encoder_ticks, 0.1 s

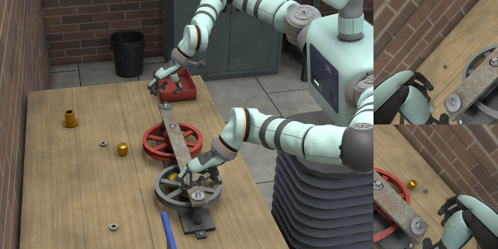R joints 87 79 -80 122 78 -74 95, 514 -233 130, 0 0 -100, 100 0 0, 32, tips 13 8 92, 13 70 92, 5 37 63. L joints 91 80 -85 122 77 -72 96, 514 236 130, 0 0 -100, -100 -1 0, 33, tips 13 -8 92, 13 -70 92, 6 -36 63. Torso joints 216. Base. Camera 760 1247 970, -18 -83 -53, -98 21 0
3038,2949,1138,3437,2930,1203,3127,32,13,8,92,13,70,92,5,37,63,3079,2957,1085,3439,2921,1228,3142,33,13,-8,92,13,-70,92,6,-36,63,216,0,0,2048

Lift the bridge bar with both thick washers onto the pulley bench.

3024,2942,1135,3434,2909,1210,3133,32,13,8,92,13,70,92,5,36,62,3064,2953,1082,3438,2899,1235,3149,33,13,-8,92,12,-71,92,6,-36,63,216,0,0,2048
